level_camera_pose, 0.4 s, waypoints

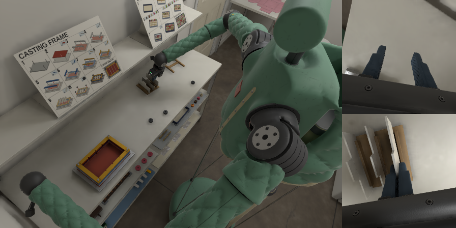R 8 1141 1228, -17 97 18, 70 -1 72, 2. L -409 1091 332, 1 100 0, -94 1 33, 46. Base. Camera 2027, 9 78 62, 99 -12 0
R502785557483597518570499572002 L398773333501600500406501533046 B500500500

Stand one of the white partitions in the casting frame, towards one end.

R520779537496599512541490591000
